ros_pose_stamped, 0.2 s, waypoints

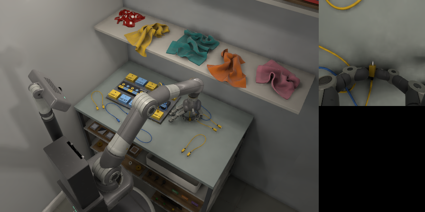R 688 -10 4, -9 -6 -99, -71 71 2, 11, tips 0 -18 158, 30 124 157, 0 16 160, -30 124 157. Base. Camera -233 -691 1381, 46 48 -74, 73 -69 0
pose: {position: {x: 0.6884, y: -0.0102, z: 0.0038}, orientation: {x: 0.383, y: -0.922, z: 0.009, w: 0.051}}
gripper: {position: 0.0107}
thumb: {thumb_x: 0.0000, thumb_y: -0.0181, thumb_z: 0.1577}
index: {index_x: 0.0303, index_y: 0.1244, index_z: 0.1567}
middle: {middle_x: 0.0000, middle_y: 0.0159, middle_z: 0.1602}
ring: {ring_x: -0.0303, ring_y: 0.1245, ring_z: 0.1570}
base: {forward: 0.0000, left: 0.0000, turn_left: 0.000}

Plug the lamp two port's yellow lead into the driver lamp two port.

pose: {position: {x: 0.6882, y: -0.0099, z: 0.0015}, orientation: {x: 0.382, y: -0.922, z: 0.008, w: 0.053}}
gripper: {position: 0.0000}
thumb: {thumb_x: 0.0000, thumb_y: -0.0071, thumb_z: 0.1507}
index: {index_x: 0.0303, index_y: 0.1184, index_z: 0.1617}
middle: {middle_x: 0.0000, middle_y: -0.0041, middle_z: 0.1482}
ring: {ring_x: -0.0303, ring_y: 0.1174, ring_z: 0.1630}
